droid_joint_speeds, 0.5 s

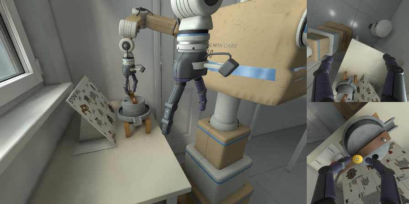R joints 116 43 -123 112 -69 11 113, 371 -318 205, 1 0 -100, 74 67 1, 37, tips 0 -27 146, 0 27 146. L joints 124 17 -112 105 -70 28 14, 369 159 297, 0 0 -100, 95 30 0, 126, tips 0 73 146, 0 -72 147. Torso joints 577. Base. Camera 560 390 469, -37 -83 -42, -91 42 -3

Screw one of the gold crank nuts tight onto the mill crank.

[0.08, -0.02, -0.11, 0.01, 0.09, 0.04, -2.07, 0.70, 0.000, 0.000, 0.000, 0.000, 0.000, 0.000, 0.00, 0.00, 0.00, 0.00, 0.00, 0.01, 0.00, 0.00, 0.000, 0.000, 0.000, 0.000, 0.000, 0.000, -0.002, 0.000, 0.000, 0.000]
